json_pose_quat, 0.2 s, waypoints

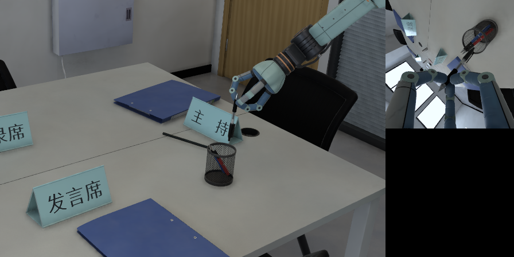R 255 -529 238, 69 -30 -66, 2 92 -39, 8, tips 0 -14 132, 8 5 131, -10 7 132. Camera 1399 562 888, -61 -67 -42, -76 65 8
{"arm": {"position": [0.255, -0.529, 0.238], "rotation": [0.363, -0.067, 0.910, -0.190], "gripper": 0.008, "thumb": [0.000, -0.014, 0.132], "index": [0.008, 0.005, 0.131], "middle": [-0.010, 0.007, 0.132]}}

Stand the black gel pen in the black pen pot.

{"arm": {"position": [0.254, -0.527, 0.227], "rotation": [0.364, -0.024, 0.914, -0.179], "gripper": 0.000, "thumb": [0.000, -0.009, 0.129], "middle": [-0.006, -0.001, 0.127]}}
